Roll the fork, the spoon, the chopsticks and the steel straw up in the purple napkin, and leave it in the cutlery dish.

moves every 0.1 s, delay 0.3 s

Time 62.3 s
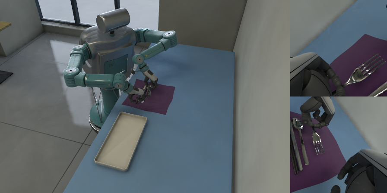C541 R491742517500600500597500524008t518531606i518563608m506544574e398696519 L511750561498600493406500535000t518464607i519449607m506455563e544686616

L500510500
L500506500
L500503500t501496497i501502499
L500502500t500500501i500501500
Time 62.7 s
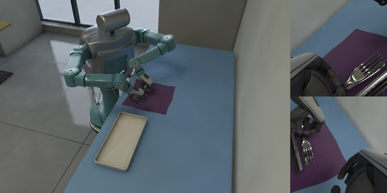C541 R491742517500600500597500524008t518531606i518563608m506544574e398696519 L506757560498600493406500535000t518464607i519449607m506455563e541691612

Lt500501500i500499500
Lt500502500i499498500
L500500500t500503500i499497500
L500498500t500504500i500497500
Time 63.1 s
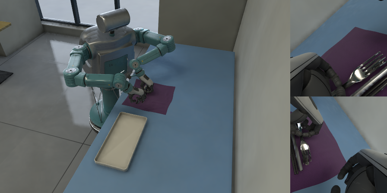C541 R491742517500600500597500524008t518531606i518563608m506544574e398696519 L506759560497600493406500535000t518464607i519448607m506455563e541692611

L500494500t500507501i499491500m500500503
L500490500t500503499m500501504
L500483500t500501499m500500506
L500476500m500500506e500483504
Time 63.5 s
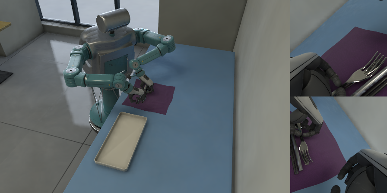C541 R491742517500600500597500524008t518531606i518563608m506544574e398696519 L506759560497600493406500535002t518468607i519445607m506455563e541691611

L500470500m500500506
L500467500m500500505e498477506
L501474500m500500502e497480505
L500487500m500500501e498488503
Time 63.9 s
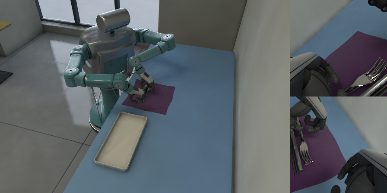C541 R491742517500600500597500524008t518531606i518563608m506544574e398696519 L506751560498600493406500535008t518470606i518437607m506456570e542685613

hold
hold
hold
B500498502
